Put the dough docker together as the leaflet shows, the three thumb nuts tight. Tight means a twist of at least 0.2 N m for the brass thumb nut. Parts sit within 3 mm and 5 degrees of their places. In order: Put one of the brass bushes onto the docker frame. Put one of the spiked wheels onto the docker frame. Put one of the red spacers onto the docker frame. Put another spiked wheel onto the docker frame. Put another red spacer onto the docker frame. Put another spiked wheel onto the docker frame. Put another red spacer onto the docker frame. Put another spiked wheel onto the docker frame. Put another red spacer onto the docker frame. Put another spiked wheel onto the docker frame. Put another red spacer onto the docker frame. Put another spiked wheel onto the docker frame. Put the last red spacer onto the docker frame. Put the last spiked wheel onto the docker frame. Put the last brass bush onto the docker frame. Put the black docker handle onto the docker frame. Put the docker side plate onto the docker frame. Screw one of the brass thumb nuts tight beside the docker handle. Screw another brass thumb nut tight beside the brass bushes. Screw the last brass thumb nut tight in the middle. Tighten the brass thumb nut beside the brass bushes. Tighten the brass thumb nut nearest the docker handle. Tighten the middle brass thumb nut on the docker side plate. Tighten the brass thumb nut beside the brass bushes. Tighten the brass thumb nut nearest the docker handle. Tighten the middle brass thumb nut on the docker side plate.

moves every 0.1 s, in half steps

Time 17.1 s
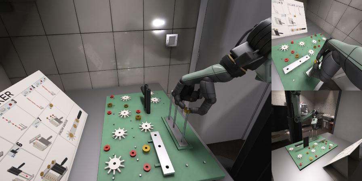C527 R541562336479596481440503580008t523536629i524573631m508553581r486549572e638542371

R502506500
hold
R500500500
R498504500
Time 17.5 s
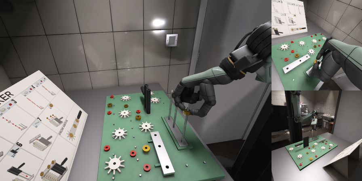C527 R541563336479596481440503580008t523536629i524573631m508553581r486549572e638542371

R500524500
R500548500
R500570500
R500582500
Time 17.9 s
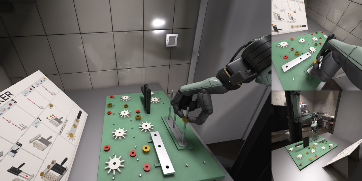C527 R541573336479596481440503580008t523536629i524573631m508553581r486549572e641542373

R502584500
R502578502500500500500t499502499i501497498
R500566502t499503499i501496498m500500499r500501499
R500552500m500500498r500501498
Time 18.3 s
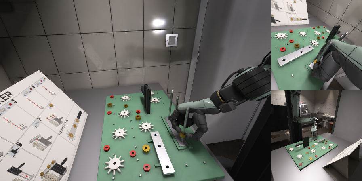C527 R541590336480596481440503580008t522536629i524573631m508553581r486550572e644542375

R502538500t500504498m500500497
R500526500i500496498m500500497r500501497
R500514500t500503499m500501498r500501499
R500504500t500502499i500497499m500500501r500500501
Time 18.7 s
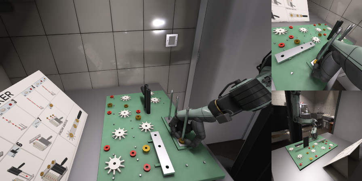C527 R541596336479596481440503580008t522536629i524573630m508553578r486551569e644542375

Rm500500503r500499503
hold
Ri501498499
R500500500t500501500i500499500m500500499r500500499
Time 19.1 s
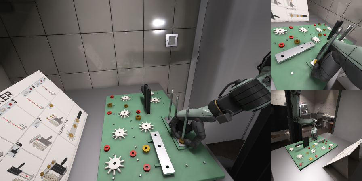C527 R541596336479596481440503580008t522536629i524573631m508553580r486550572e644542375

R500498500t500499500i500501500m500500498r500501498
hold
R500494500t500498500i500502500
R500474500t500496500i499506500m500499505r500498504
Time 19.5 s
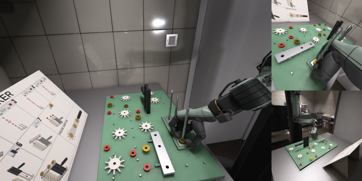C527 R541595336479596481440503580009t522535629i524574631m508553579r486551570e644542375

R500450500t500493501i499509500m500500507r500499506
R500424500t500491500i499511500m500500507r500499507
R498406500t500492501i499509500m500500506r500499506
R498398500t500496500
